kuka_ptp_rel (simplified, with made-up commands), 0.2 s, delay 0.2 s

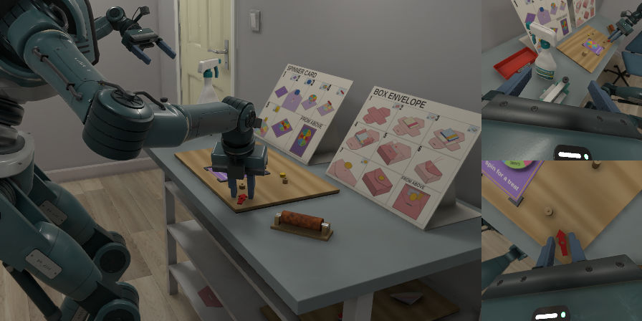R joints 43 61 -61 107 -106 63 -21, 439 -243 28, 18 32 -93, 87 -49 0, 27. L joints -26 53 50 115 109 -80 131, 367 394 241, 55 -64 -54, -77 -64 -3, 110. Torso joints 333. Base. Camera 126 -1200 456, 29 90 -33, 95 -30 1

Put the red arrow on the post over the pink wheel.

R: PTP_REL {A1 -0.04, A2 0.03, A3 -0.01, A4 0.11, A5 -0.14, A6 -0.08, A7 0.14}
L: PTP_REL {A1 -0.01, A2 -0.02, A3 0.05, A4 0.02, A5 0.01, A6 -0.03, A7 0.01}
